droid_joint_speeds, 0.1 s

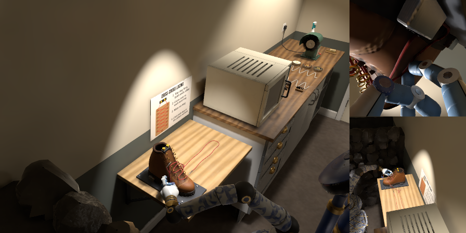R joints -29 41 5 78 -89 85 28, 673 98 887, 60 -79 -11, 80 61 -2, 17, tips 0 27 99, 8 6 147, -11 7 148. Torso joints 254. Base. Camera 121 1125 2038, 38 -75 -54, -87 -48 5

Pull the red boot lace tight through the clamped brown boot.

[0.00, 0.00, 0.00, 0.00, 0.00, 0.00, 0.00, 0.87, 0.000, 0.010, 0.014, 0.000, 0.000, 0.000, 0.023, -0.005, -0.004, 0.000, 0.000, 0.000, 0.00]
